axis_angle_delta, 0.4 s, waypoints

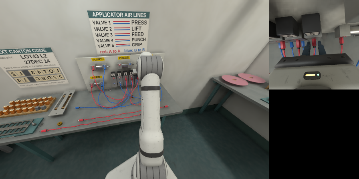R 685 -310 149, 46 -14 -88, -31 -95 -1, 26. Base. Head -29 37. Camera 1 107 601, 70 -39 -60, -49 -87 0

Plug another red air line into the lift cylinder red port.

position: -5.3 1.9 4.9; rotation: -0.02 -0.03 -1.00 7.0
